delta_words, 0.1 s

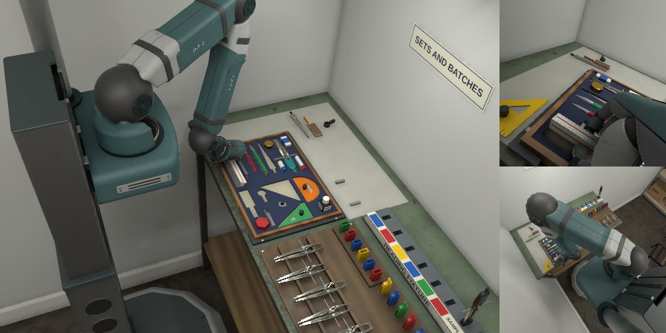R -34 1056 1105, -18 93 31, 91 4 42, 0, tips 18 37 107, 18 54 110, 7 45 62. Base. Camera 1893, 2 70 72, 100 -3 0

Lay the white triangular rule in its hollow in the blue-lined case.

R left 5 down 1 away 3 tipaway 2 cw 2 tipleft 1 open 1t501505497i502493494m500500501 B500500500
